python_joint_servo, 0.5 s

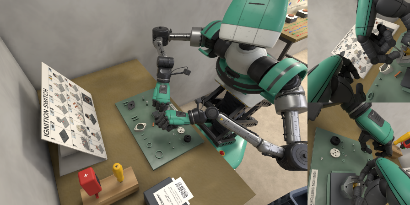R joints 101 44 -78 111 79 -63 11, 530 -25 73, 6 -3 -100, 55 84 0, 5, tips 18 32 106, 18 62 108, 7 44 74, -10 40 65, -22 39 59. L joints 70 52 -59 123 20 -46 40, 605 67 88, 60 -14 -79, -63 53 -57, 2, tips 18 -34 106, 18 -60 108, 6 -44 75, -10 -40 66, -22 -39 59. Torso joints 129. Base. Camera 851 440 745, -34 -58 -74, -87 50 0
right.servo_j([1.769, 0.761, -1.361, 1.943, 1.380, -1.104, 0.194])
right.gripper.move(0.005)
right.move_thumb(0.018, 0.032, 0.106)
right.move_index(0.018, 0.062, 0.108)
right.move_middle(0.007, 0.044, 0.074)
right.move_ring(-0.010, 0.040, 0.065)
right.move_little(-0.022, 0.039, 0.059)
left.servo_j([1.221, 0.913, -1.024, 2.155, 0.355, -0.809, 0.693])
left.gripper.move(0.002)
left.move_thumb(0.018, -0.034, 0.106)
left.move_index(0.018, -0.060, 0.108)
left.move_middle(0.006, -0.044, 0.075)
left.move_ring(-0.010, -0.040, 0.066)
left.move_little(-0.022, -0.039, 0.059)
torso.move(0.129)
base.move(0.000, 0.000, 0.000)

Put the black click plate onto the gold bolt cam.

right.servo_j([1.830, 0.771, -1.338, 1.904, 1.472, -1.142, 0.139])
right.gripper.move(0.011)
right.move_thumb(0.018, 0.029, 0.106)
right.move_index(0.018, 0.065, 0.108)
right.move_little(-0.021, 0.039, 0.059)
left.servo_j([1.219, 0.912, -1.025, 2.154, 0.351, -0.808, 0.694])
left.move_little(-0.021, -0.038, 0.059)
torso.move(0.130)
